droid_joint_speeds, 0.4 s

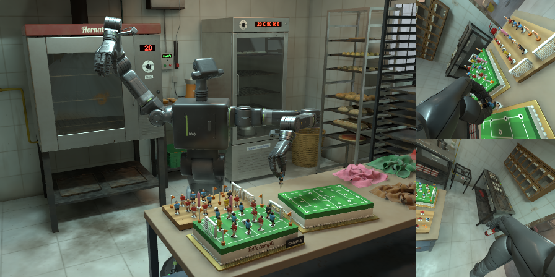R joints 1 142 38 71 -49 91 -165, 375 -333 591, 0 0 -100, 100 0 0, 96, tips 15 -12 123, 21 106 124, 4 106 125, -13 107 122, -28 104 102. L joints 98 89 -89 117 89 -56 -25, 427 390 174, 23 23 -94, -69 73 1, 7, tips 15 -36 124, 24 -58 125, 6 -58 125, -10 -43 56, -22 -42 51. Torso joints 290. Base. Camera 1995 283 756, -96 -12 -26, -12 99 -1

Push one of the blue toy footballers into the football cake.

[0.00, 0.00, 0.00, 0.00, 0.00, 0.00, 0.00, 0.00, 0.000, 0.000, 0.000, 0.000, 0.000, 0.000, 0.000, 0.000, 0.000, 0.000, 0.000, 0.000, 0.000, 0.000, 0.000, -0.09, 0.24, -0.01, -0.52, 0.88, -0.25, -1.57, 1.00, 0.000, 0.000, 0.000, 0.000, 0.000, 0.000, 0.000, 0.000, 0.000, 0.000, 0.000, 0.000, 0.000, 0.000, 0.000, 0.000, 0.000, 0.000, 0.000]
